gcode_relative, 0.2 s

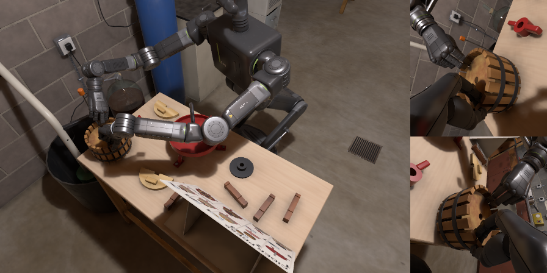R 679 -172 97, 41 -2 -91, 5 100 0, 5, tips 15 35 124, 24 55 125, 8 55 124, -10 40 61, -21 39 55. L 689 -13 96, 41 -3 -91, 6 100 0, 5, tips 15 -36 124, 22 -56 125, 7 -56 125, -10 -40 62, -21 -40 55. Base. Camera 730 750 949, -34 -53 -78, -82 57 -3

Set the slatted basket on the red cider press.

T1 G91 G1 X0.0 Y0.0 Z0.0 A0.0 B0.0 C0.0 S0.0
T1 M100 (thumb) 1.3 4.6 -2.8
T1 M100 (index) -0.5 -2.2 -0.9
T1 M100 (middle) -0.3 -2.1 -0.9
T1 M100 (ring) 0.2 0.8 -2.7
T1 M100 (little) 0.1 0.0 -1.6
T2 G91 G1 X0.0 Y0.0 Z0.0 A0.0 B0.0 C0.0 S0.0
T2 M100 (thumb) -2.2 9.3 5.6
T2 M100 (index) 1.8 -5.1 1.8
T2 M100 (middle) 0.0 -4.0 2.5
T2 M100 (ring) 0.0 -0.2 -1.8
T2 M100 (little) -0.4 0.2 -1.7
